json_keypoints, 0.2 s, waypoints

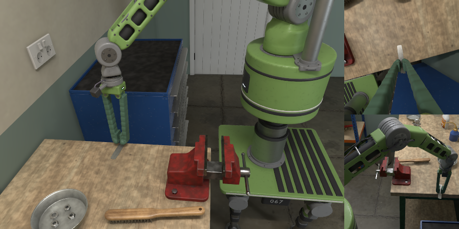R 675 380 34, 1 10 -100, 99 -14 0, 4. Camera 365 1062 646, 13 -80 -58, -99 -13 -5
{"arm": {"points": [673.6, 368.1, 153.4, 663.5, 381.7, 34.0, 687.0, 378.3, 34.0]}}

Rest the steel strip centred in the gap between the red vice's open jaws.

{"arm": {"points": [667.9, 323.9, 152.0, 641.1, 358.2, 35.9, 702.5, 349.5, 35.8]}}
